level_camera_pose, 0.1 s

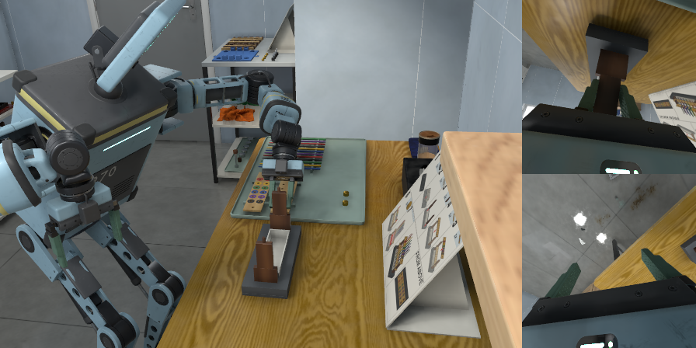R -371 571 853, 0 100 0, 71 0 70, 110. L 17 698 1215, -13 70 -70, 98 0 -19, 37. Base. Camera 804, -2 45 90, 100 5 0
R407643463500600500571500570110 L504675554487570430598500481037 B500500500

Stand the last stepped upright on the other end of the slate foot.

L505677554487570430598500481000
